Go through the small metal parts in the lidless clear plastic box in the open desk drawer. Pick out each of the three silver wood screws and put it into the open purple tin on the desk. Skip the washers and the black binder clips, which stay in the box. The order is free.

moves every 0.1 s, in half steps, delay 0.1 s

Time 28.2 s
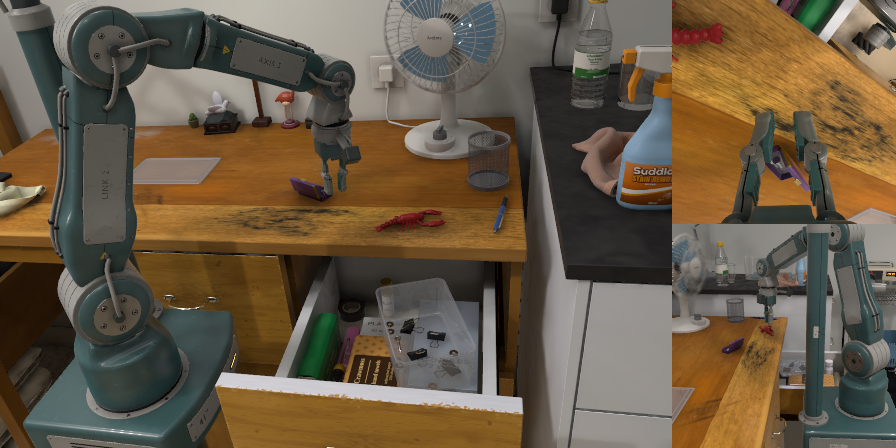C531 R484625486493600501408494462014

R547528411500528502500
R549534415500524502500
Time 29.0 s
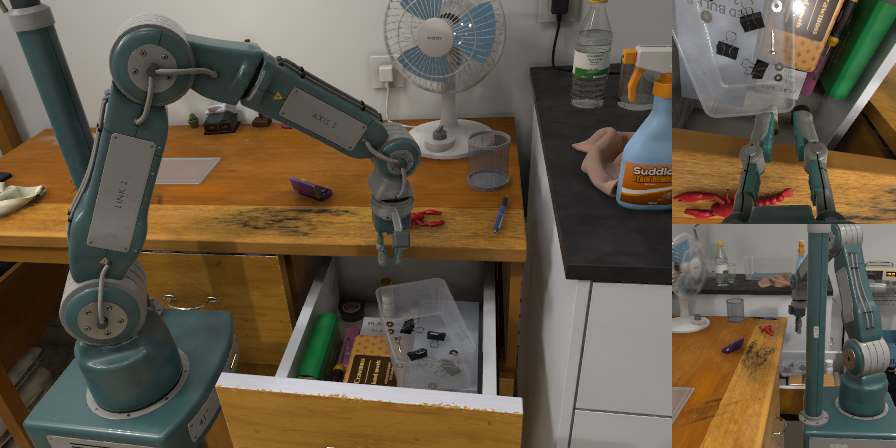C531 R505647455491600504401492487014

R504578502
R498556504
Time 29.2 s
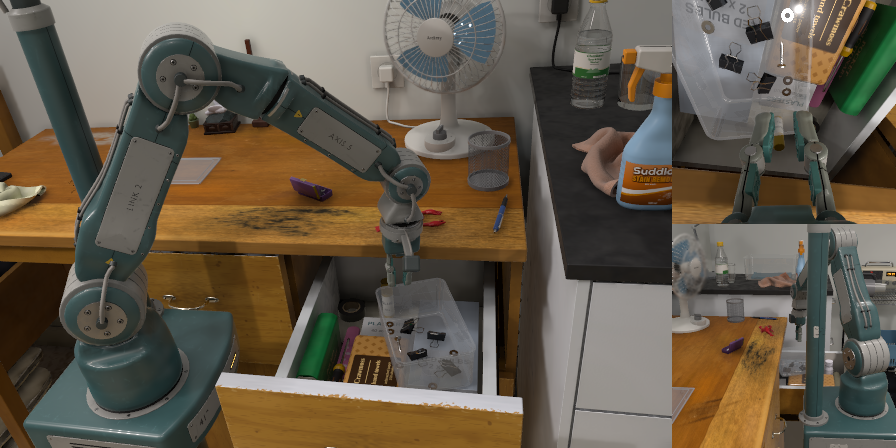C531 R507657455491600504401492486014

R496530502
R496510500
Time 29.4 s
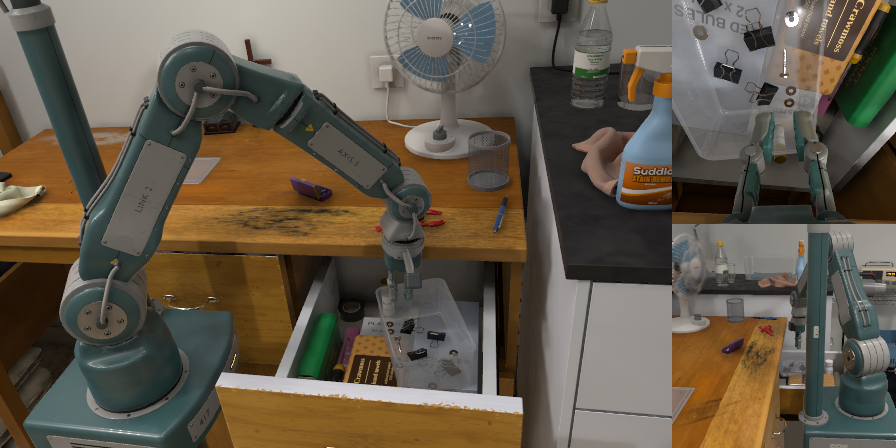C531 R507664455491600504401492486014

hold
R498498498
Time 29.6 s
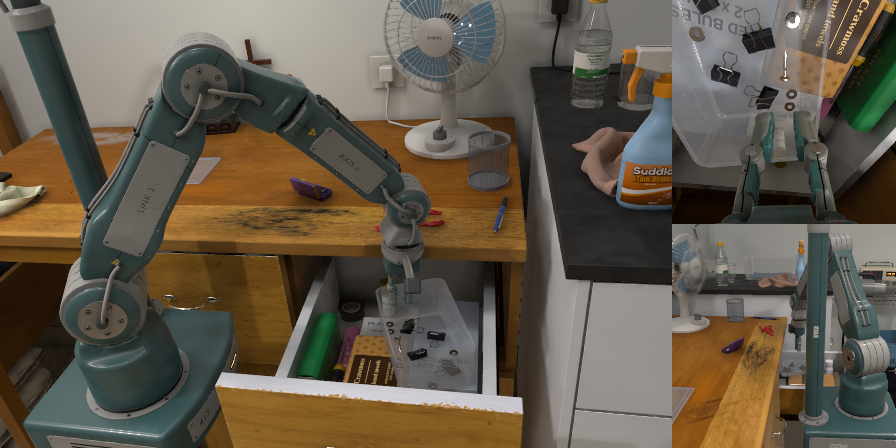C531 R507666455492600504401492486014

hold
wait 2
R498508500
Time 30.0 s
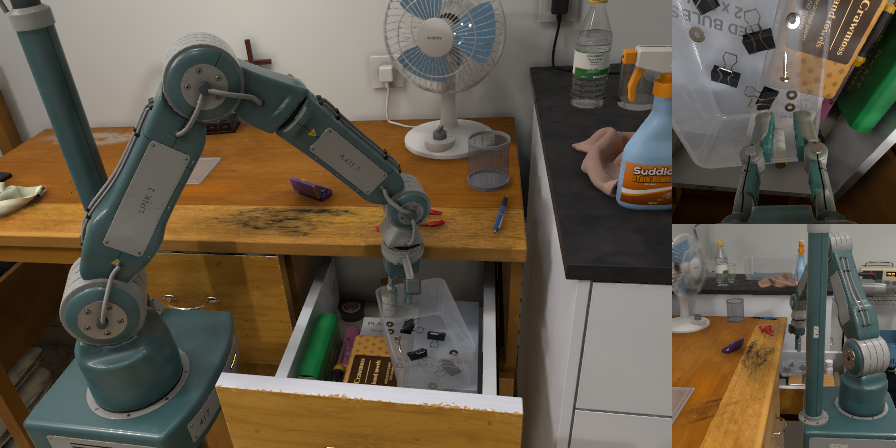C531 R507666455492600504401492486014

R496524500
R496546502
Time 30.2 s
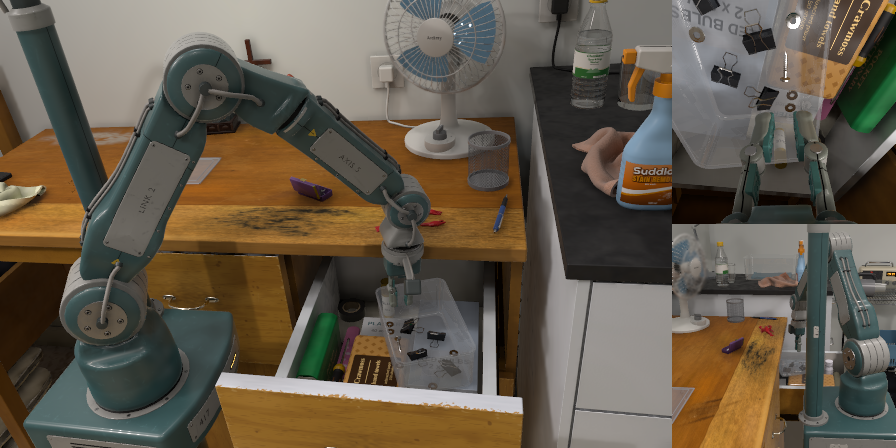C531 R507667455492600504401492486014

R494562502498500500500
R492568501
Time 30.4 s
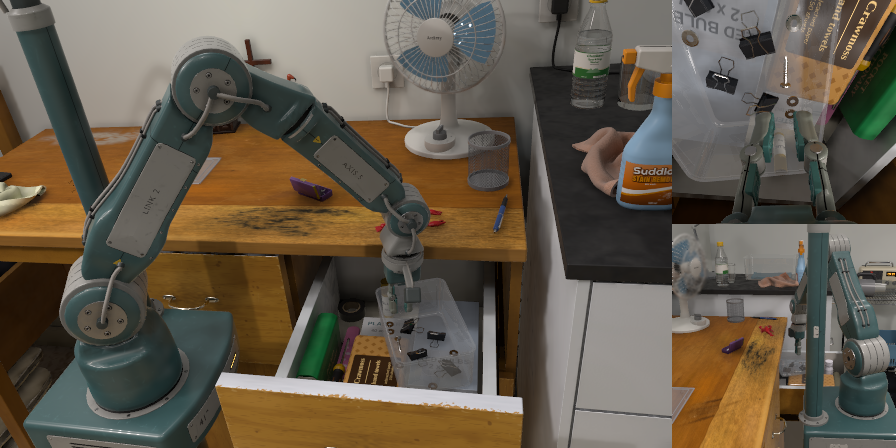C531 R507670455492600504401492486014

R492564501
R494550502
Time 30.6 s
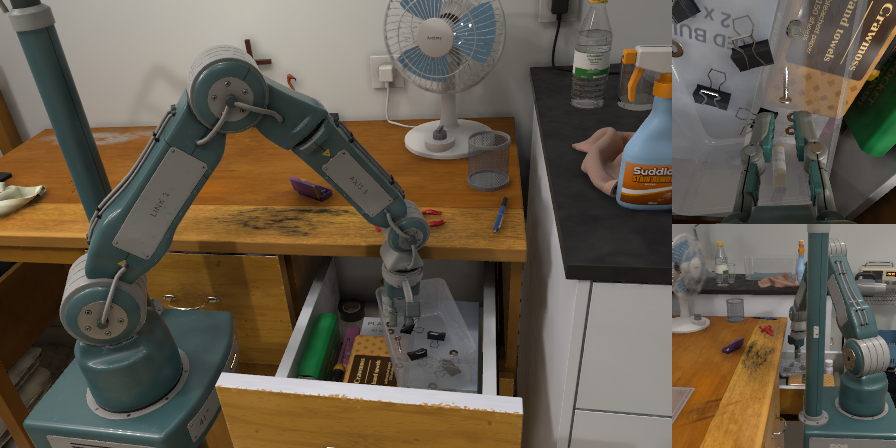C531 R506680456491600503401492486014

R496538500
R496524500
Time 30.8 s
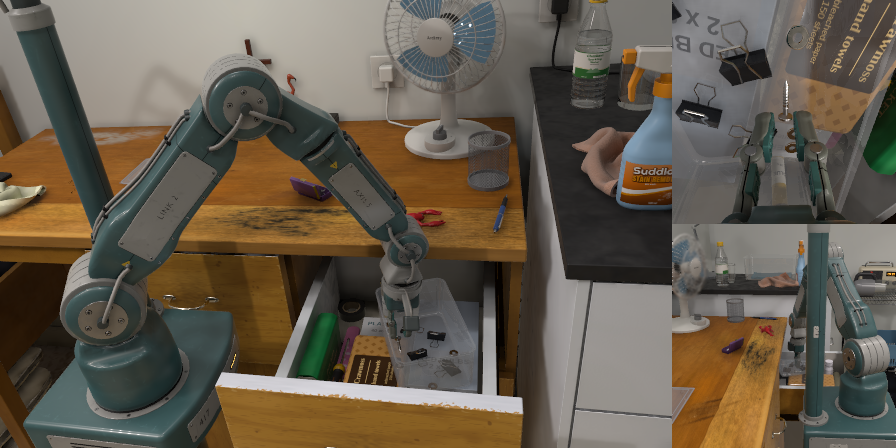C531 R506686456491600503401492486014

R498514500
hold
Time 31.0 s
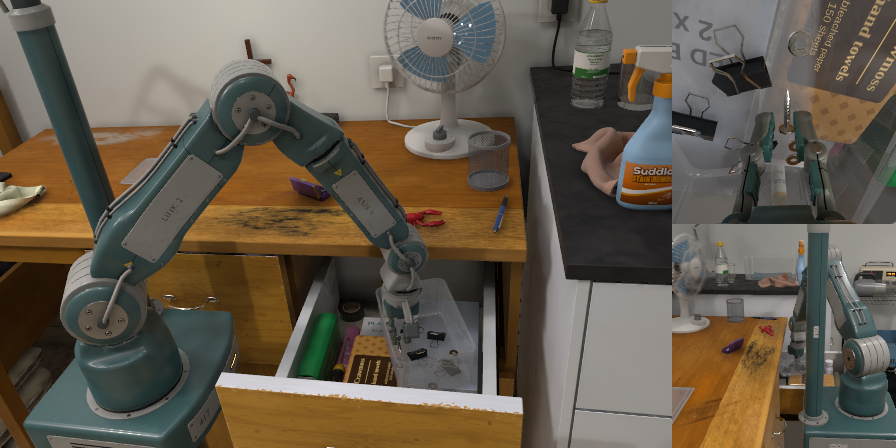C531 R506690456492600503401492486014

R498500500
R498498498500500500486
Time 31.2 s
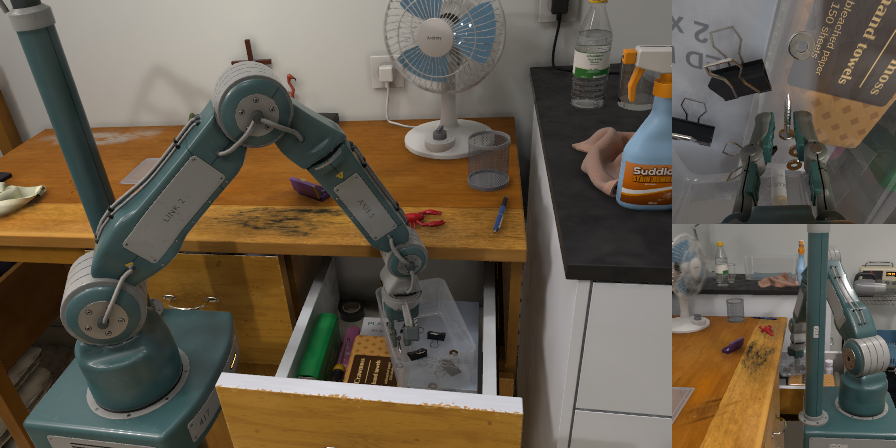C531 R506691456491600503401492486014

R498496498
hold
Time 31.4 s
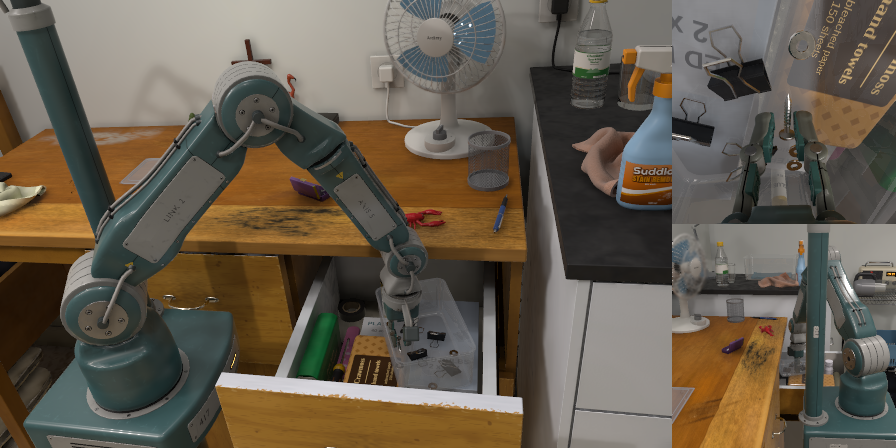C531 R506691456491600503401492486014

hold
hold
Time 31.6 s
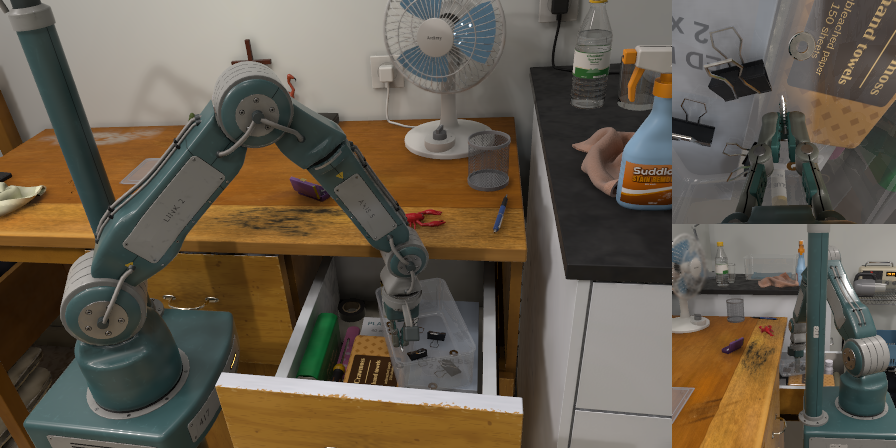C531 R506691456491600503401492486004

hold
R498486498
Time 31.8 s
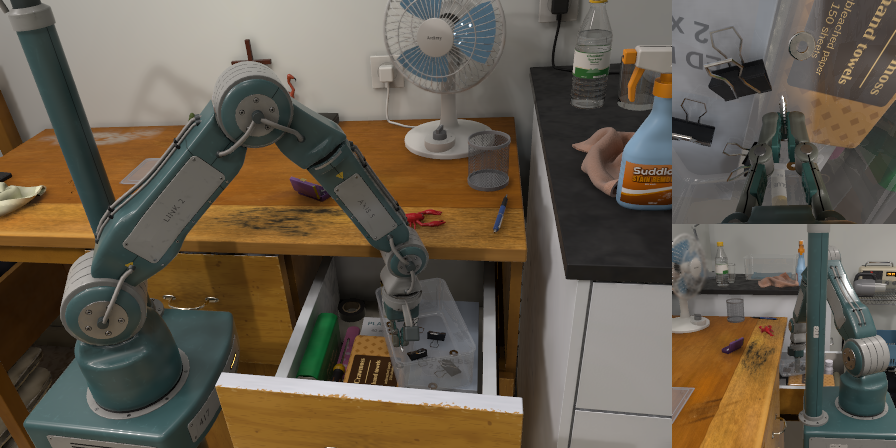C531 R506691456491600503401492486003

R498472498
R500456498
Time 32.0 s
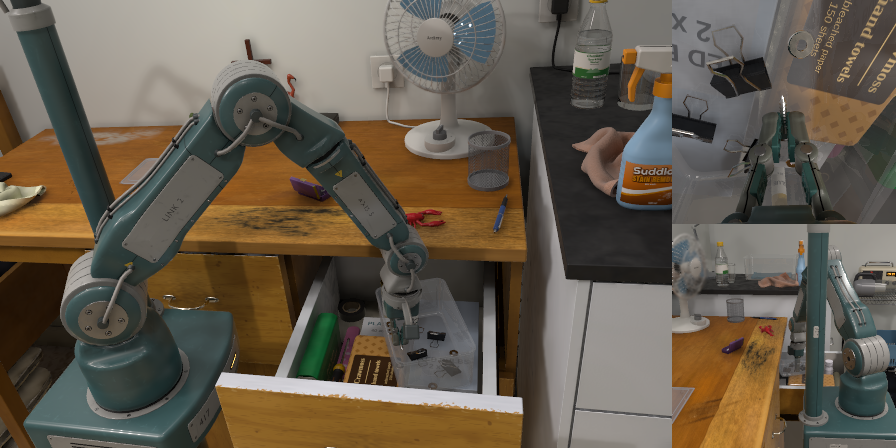C531 R506690456491600503401492486003

R502442496
R504422494
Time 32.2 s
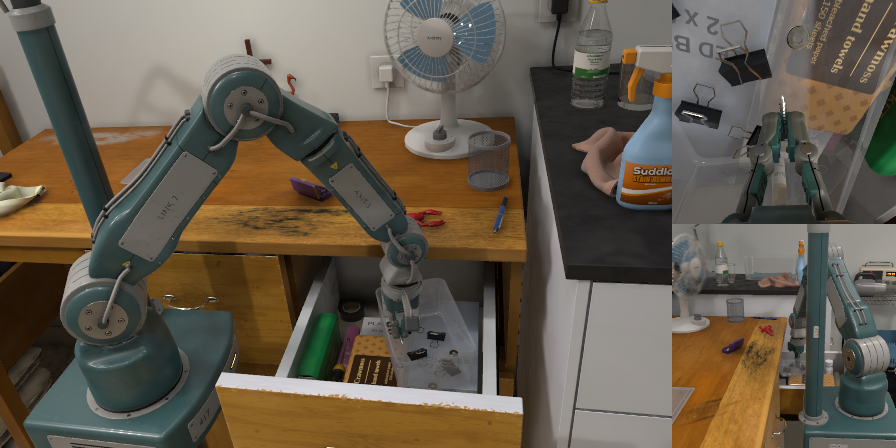C531 R506684456491600503401492486003

R502408494
R493400491
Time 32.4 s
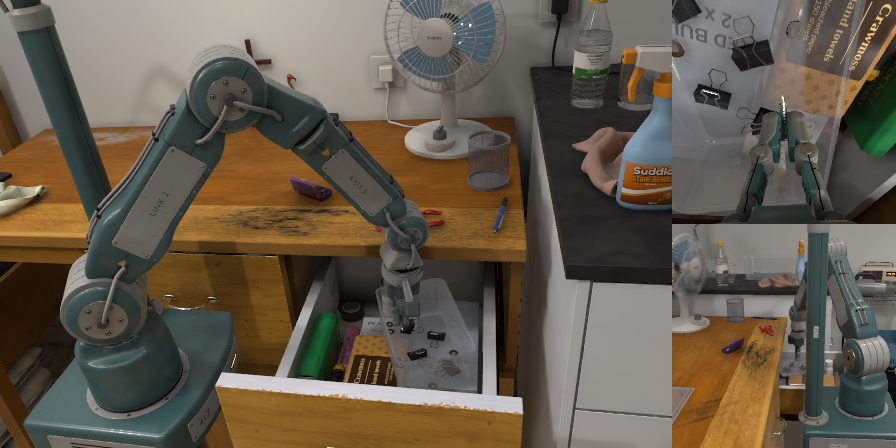C531 R507675455492600503401492486003

R483400491
R470400498
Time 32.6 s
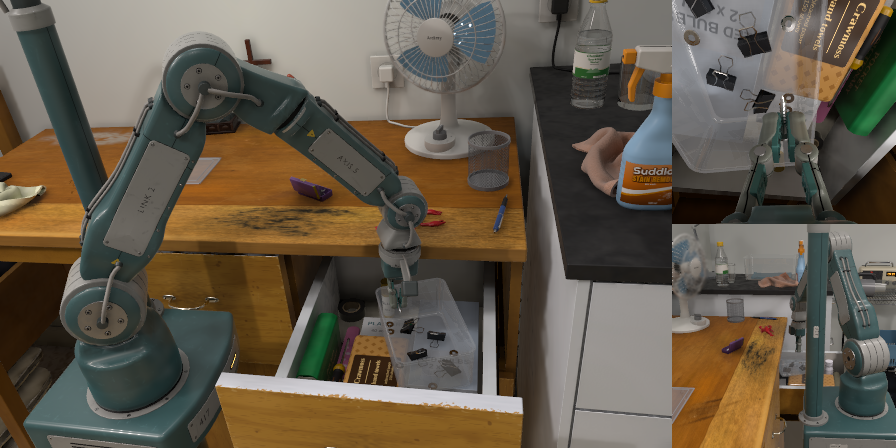C531 R506664455492600503401492486003

R458402505
R450408518
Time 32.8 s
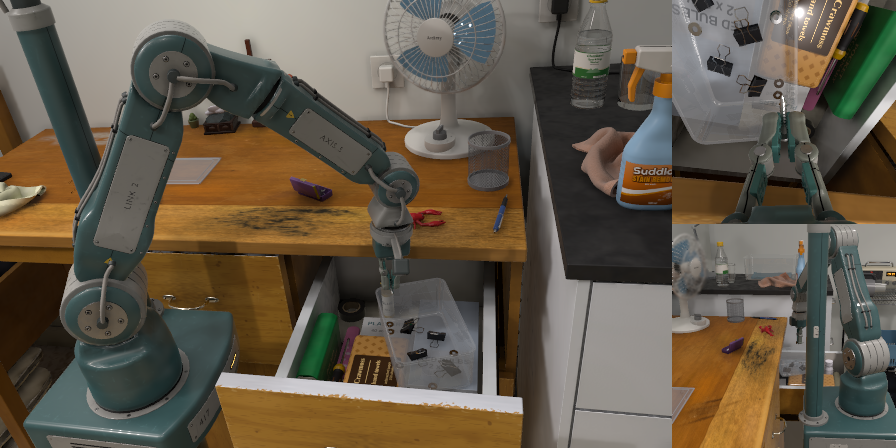C531 R502653455492600503401492486003

R449414532500498500500
R448422546500494500500
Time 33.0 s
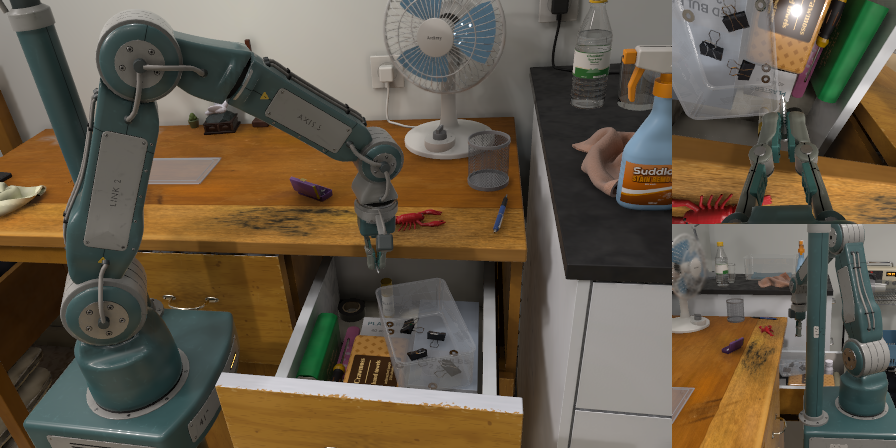C531 R497643457492600503401492486003

R449430558500488500500
R451440570500478500500
